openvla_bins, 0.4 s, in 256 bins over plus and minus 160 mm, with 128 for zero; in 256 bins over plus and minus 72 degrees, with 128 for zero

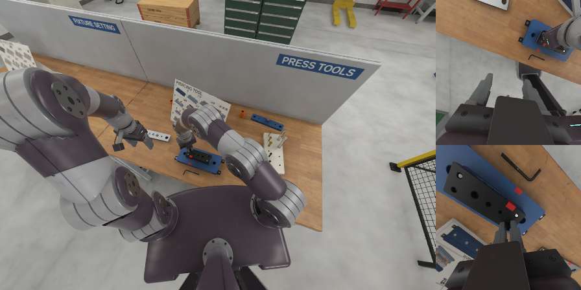R -171 23 879, 0 50 87, -88 41 -23, 11. L -330 -3 636, -1 50 87, 99 15 -8, 66. Base. Camera 863, 0 -50 -86

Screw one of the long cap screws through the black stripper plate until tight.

128 130 132 128 128 128 0 128 128 128 128 128 128 179 128 128 128
